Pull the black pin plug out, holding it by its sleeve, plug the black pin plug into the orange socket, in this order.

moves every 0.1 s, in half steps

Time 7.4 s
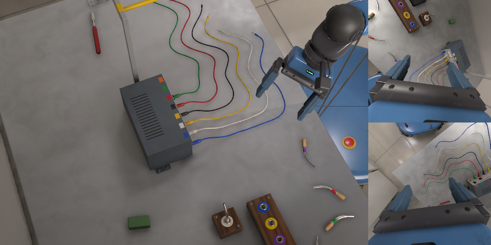C561 R512770515500600500498500400094e579736551 L539787415452583471414462535094e633751474

hold
B498503494
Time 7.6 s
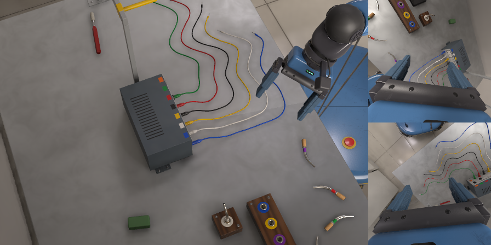C561 R512770515500600500498500400094e579736551 L538787415452583471414462535094e633751474

B494511479
B490521462
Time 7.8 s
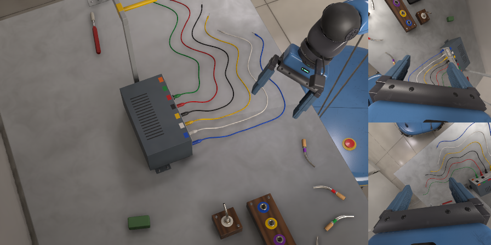C561 R513770518500600500493500400094e581736550 L535786417451583473416463539094e633751473

B487527452
B487527453
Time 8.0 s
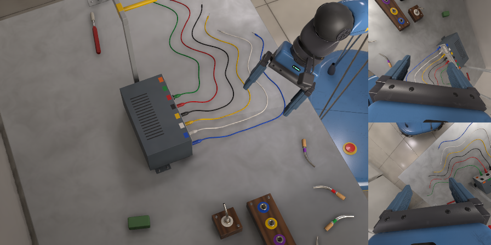C561 R516770522500600500486500401094e586736549 L531786419449583477419462545094e632751468

B490521462
B495511479
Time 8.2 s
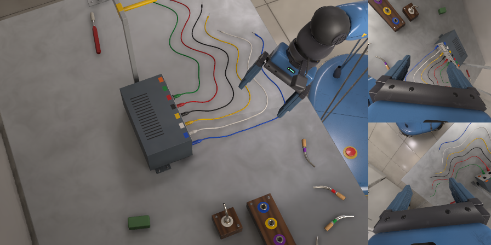C561 R519769522500600501481500402094e590736547 L529787419447583480421462549094e632751463

hold
hold
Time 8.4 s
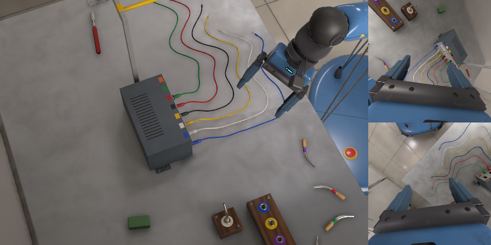C561 R519770523500600500481500402094e591736547 L528787420448583480421462549094e631751462

hold
hold
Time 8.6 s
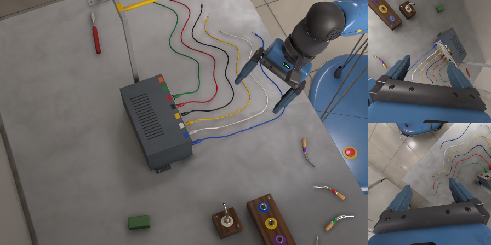C561 R518770525500600500480500402094e591736547 L527786422448583479421463549094e631751463

hold
hold
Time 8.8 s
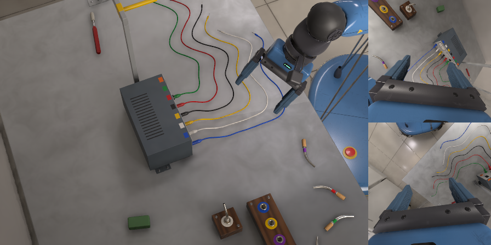C561 R519770524500600500480500402094e591736547 L528787421448583480421462549094e631751463

hold
hold
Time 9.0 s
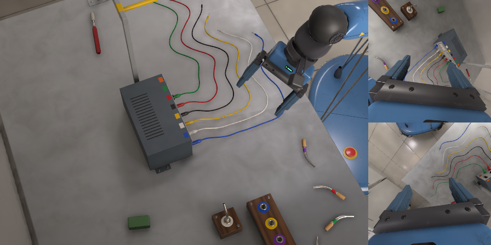C561 R519770523500600500481500402094e591736547 L528787420448583480421462549094e631751462

hold
L487508513497506497481
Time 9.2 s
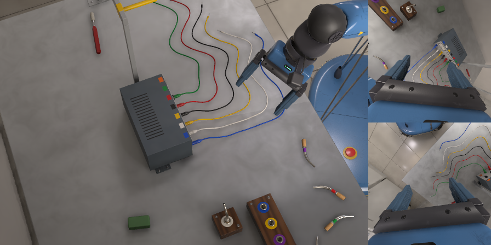C561 R518770524500600500481500402094e591736547 L527787421448583480422463550094e631751462

L476518516496512493461
L463528522493518492500
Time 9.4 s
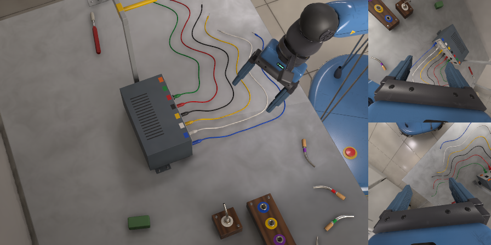C561 R519770524500600500480500402094e591736547 L524789423449584481423466555077e629751461

L453536530490524489460
L448542534489528487466
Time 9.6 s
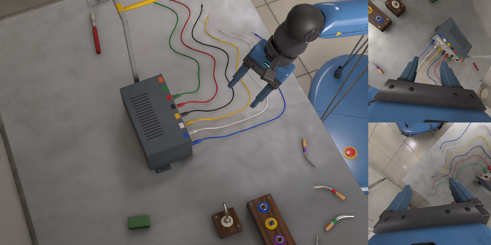C561 R519770523500600500481500402094e591736547 L518794427451586482428472563048e625752459

L445542537489528487462
L444542535489528487500
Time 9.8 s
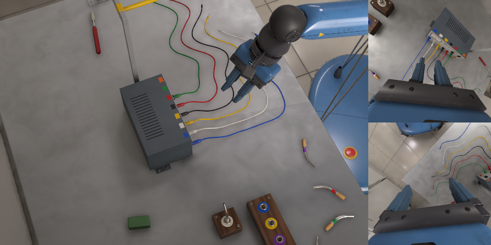C561 R518770523500600500481500402094e591736547 L512799431454587484434479572019e619752457

L445544532489530485500
L445546526489530485500
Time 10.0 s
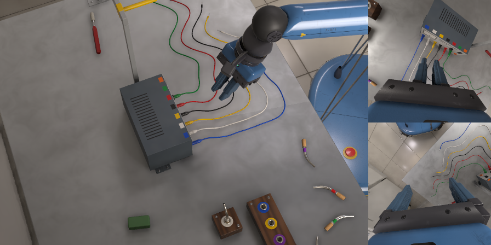C561 R518770524500600500481500402094e591736547 L506804434458589485442486580017e611752456

L444546520489528487500
L444548516492526488500
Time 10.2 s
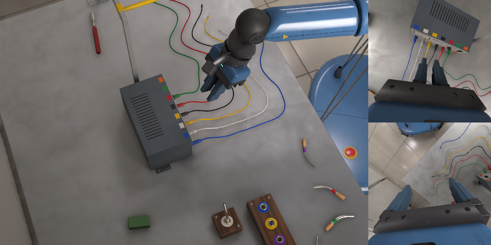C561 R519770524500600500481500402094e591736547 L499809436461591485450492586017e603751455

L449546512492526488500
L459536509492522490500
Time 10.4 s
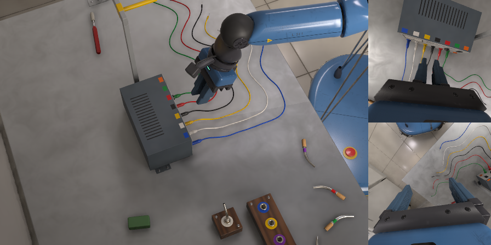C561 R518770524500600500481500402094e591736547 L494815437464592486458497591017e595749454

L470526505494516494500
L486512502497508497500
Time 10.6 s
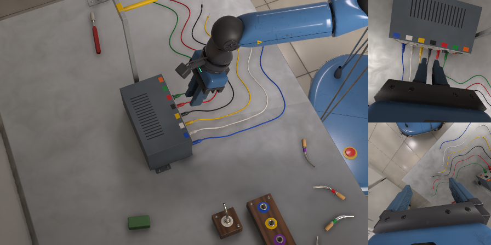C561 R518770524500600500481500402094e591736547 L491817438465593486463500593017e590747454

L498502501
hold
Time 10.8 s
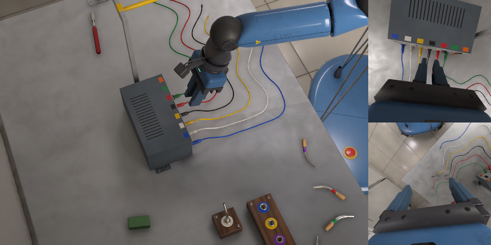C561 R518770524500600500481500402094e591736547 L491817438465593486463500593017e589747454

R502498499
hold
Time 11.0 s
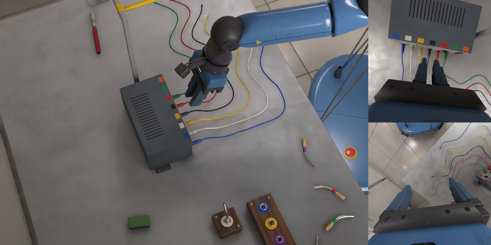C561 R519770524500600500481500402094e591736547 L491817438465593486463500593017e589747454

hold
L495514497
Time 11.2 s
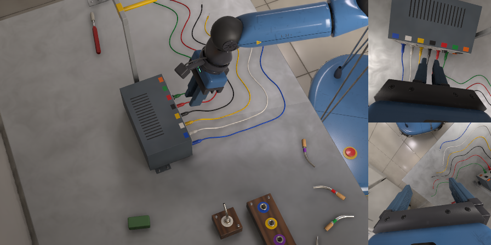C561 R519770524500600500481500402094e591736547 L491818438465593486463500593017e589747454

L489528493
L484536490
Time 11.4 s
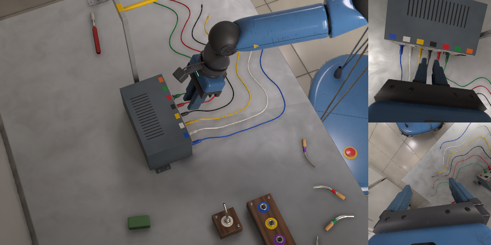C561 R519770524500600500481500402094e591736547 L489821437465593486463500593017e587747454

L484538490
L487536494
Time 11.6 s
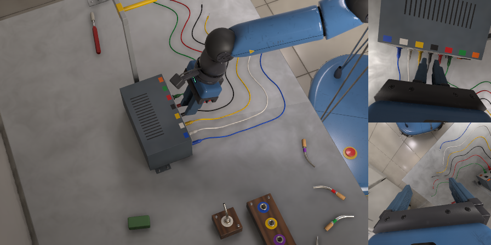C561 R519770524500600500481500402094e591736547 L488826436465593486463500593017e584745453

L491530497
L493526498
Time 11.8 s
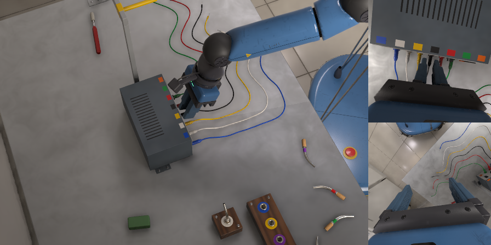C561 R518770524500600500481500402094e591736547 L487829435465593486463500593017e581744453

L495522497
L496510499
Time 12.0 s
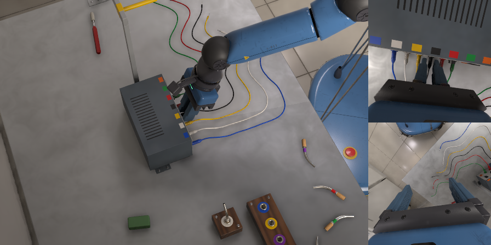C561 R519770524500600500481500402094e591736547 L486831435465593486463500593017e578743452

hold
L500500500
L502500499500500500483
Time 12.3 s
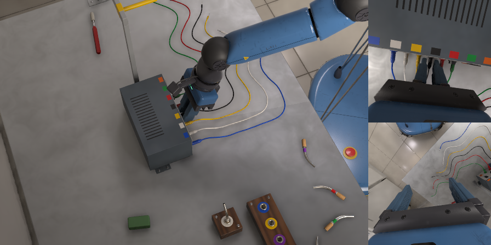C561 R519770524500600500481500402094e591736547 L486832435465593486463500593017e578742452

hold
hold
hold
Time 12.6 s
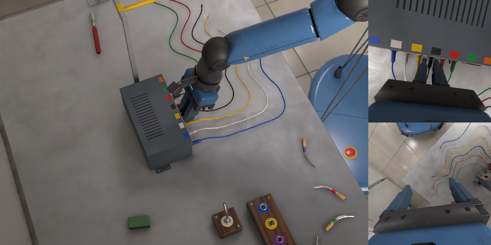C561 R519770524500600500481500402094e591736547 L486832435465593486463500593014e578743452

hold
hold
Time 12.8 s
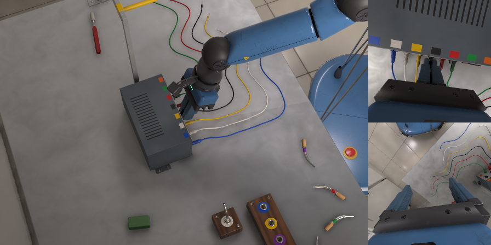C561 R519770524500600500481500402094e591736547 L486832435465593486463500593007e578743452

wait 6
L504498501
L507498502
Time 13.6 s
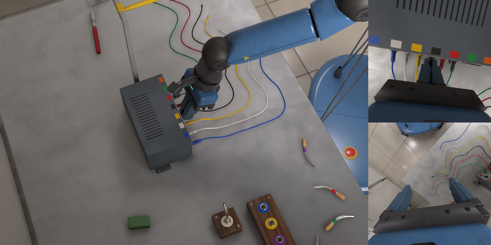C561 R518770524500600500481500402094e591736547 L486832435465593486463500593007e578743452

L514498504
L519498506
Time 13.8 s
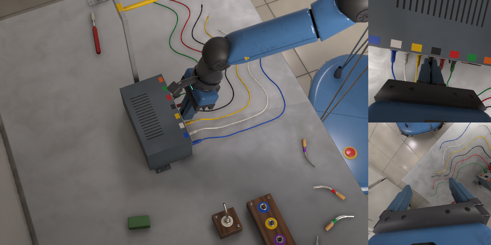C561 R518770523500600500481500402094e591736547 L486832435465593486463500593007e579743452

L524498509
L526498510
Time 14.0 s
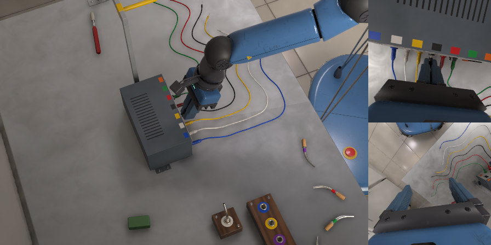C561 R518770523500600500481500402094e591736547 L488832436465593486463500593007e582744453

L524498509
L519498506
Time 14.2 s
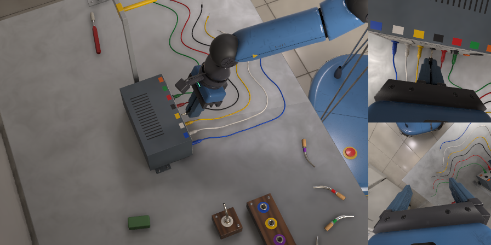C561 R519770524500600500481500402094e591736547 L491831437465593486463500593007e584745453

L514502504
L509502503
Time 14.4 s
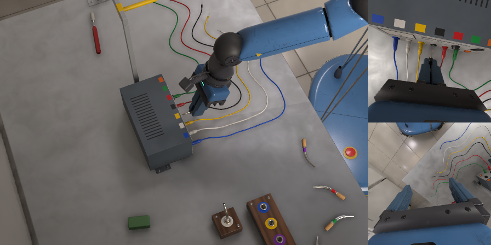C561 R519770524500600500481500402094e591736547 L493831438465593486463500593007e586746454

hold
L503498501
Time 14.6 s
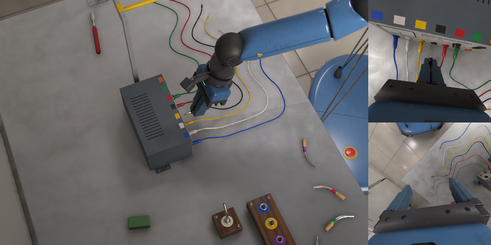C561 R518770524500600500481500402094e591736547 L493832438465593486463500593007e587747454

hold
hold
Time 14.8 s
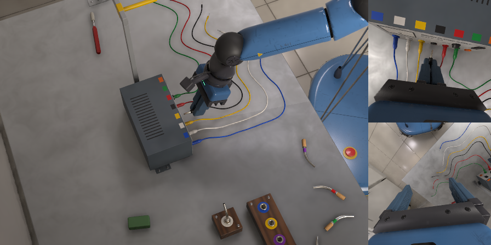C561 R519770524500600500481500402094e591736547 L493831438465593486463500593007e587747454

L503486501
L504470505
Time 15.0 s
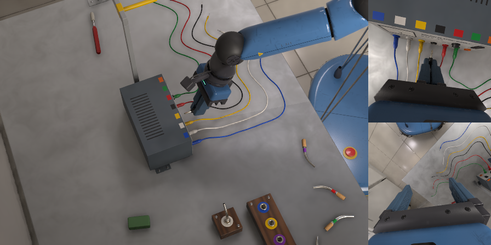C561 R519770524500600500481500402094e591736547 L494830438465593486463500593007e588747454

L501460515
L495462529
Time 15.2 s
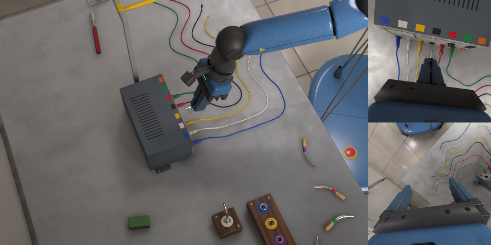C561 R519770524500600500481500402094e591736547 L494826439465593486463500593007e590748455

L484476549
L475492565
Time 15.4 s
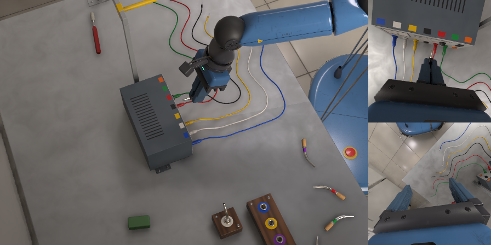C561 R519770524500600500481500402094e591736547 L492823445465593486463500593007e590747456

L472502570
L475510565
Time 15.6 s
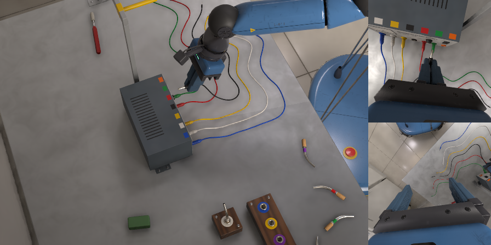C561 R519770524500600500481500402094e591736547 L489823452465593486463500593007e586746458

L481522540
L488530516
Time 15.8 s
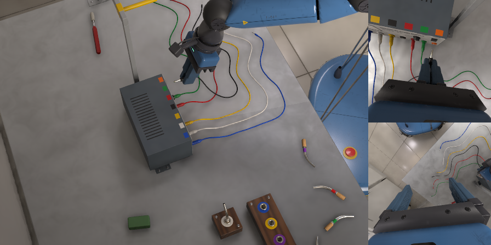C561 R518770524500600500481500402094e591736547 L487826457465593486463500593007e582745460

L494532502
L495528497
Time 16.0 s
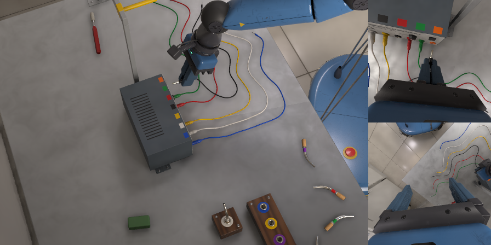C561 R519770524500600500481500402094e591736547 L486829458465593486463500593007e580743460

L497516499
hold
